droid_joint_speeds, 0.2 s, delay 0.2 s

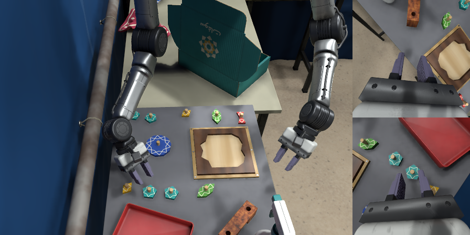R joints 7 -6 24 69 36 -58 100, 487 -238 69, 51 44 -74, 65 -76 0, 32. L joints 8 26 -28 81 52 -44 140, 484 201 123, 42 -48 -77, -75 -66 0, 32. Torso joints 745. Base. Camera 1063 -152 997, -66 2 -75, 3 100 0

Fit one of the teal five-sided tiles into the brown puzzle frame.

[0.22, 0.02, 0.00, -0.54, 0.07, 0.29, -0.19, 0.76, 0.00, 0.00, 0.00, 0.00, 0.00, 0.00, 0.00, 0.66, 0.000, 0.000, 0.000, 0.00]
